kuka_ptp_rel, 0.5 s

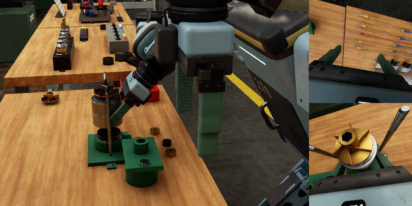R joints 118 34 -95 128 -139 89 95, 514 -101 106, 69 2 -72, 3 -100 0, 80. L joints 19 119 30 97 121 -102 20, 420 458 327, 0 0 -100, 0 100 0, 110. Torso joints 361. Base. Camera 520 867 516, -12 -92 -37, -99 13 -1

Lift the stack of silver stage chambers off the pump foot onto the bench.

R: PTP_REL {A1 8.37, A2 0.03, A3 8.67, A4 -0.20, A5 13.61, A6 4.31, A7 -4.17}
R: GRIP(71.3)
L: PTP_REL {A1 0.08, A2 -0.03, A3 0.00, A4 0.01, A5 -0.01, A6 -0.06, A7 0.00}
